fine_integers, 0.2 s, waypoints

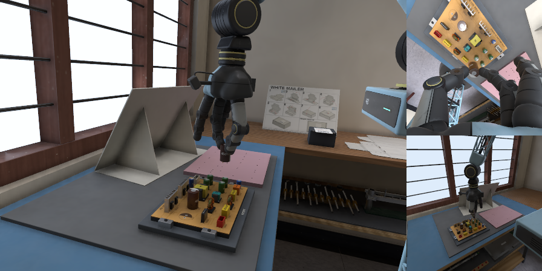R 505 223 168, 1 -1 -100, 71 -70 1, 18, tips 0 -23 175, 30 94 177, 0 19 178, -30 95 176. Base. Camera 346 827 330, 33 -92 -23, -94 -35 6
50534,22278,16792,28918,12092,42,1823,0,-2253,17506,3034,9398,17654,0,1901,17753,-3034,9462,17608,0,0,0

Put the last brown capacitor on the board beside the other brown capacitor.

51402,26045,16777,26286,17195,314,371,0,-653,16904,3034,9407,17646,0,-608,16650,-3034,9553,17593,10,0,3
